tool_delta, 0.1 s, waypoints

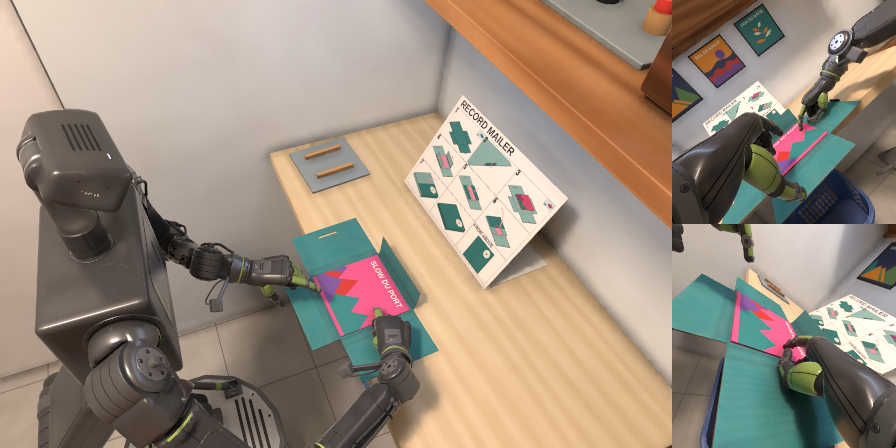R 101 1074 594, 0 93 37, 2 -37 93, 0, tips 33 78 94, 28 110 121, 5 40 64, -10 38 59, -22 37 55. L -92 991 656, 53 85 0, -85 53 -3, 60, tips 16 5 124, 15 -96 126, 6 -44 74, -10 -40 66, -21 -40 60. Base. Camera 1062, -1 75 66, 100 1 0

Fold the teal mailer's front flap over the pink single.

R500494505503500500500t500500500i498485504m500500500r500500500l500500500 L501506512499500500487t500491500i500506499m500500500r500500501l500500500 B501500500
